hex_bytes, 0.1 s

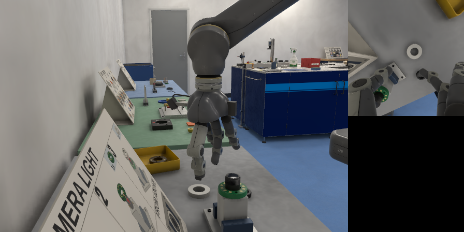R 75 272 651, 0 100 -1, 49 1 87, 70, tips 0 -47 176, 30 122 159, 0 46 178, -30 122 159. Base. Camera 376, -1 23 97, 100 2 0

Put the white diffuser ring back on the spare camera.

88888589C8037F9759898800800800800800800800800800800800800800800800
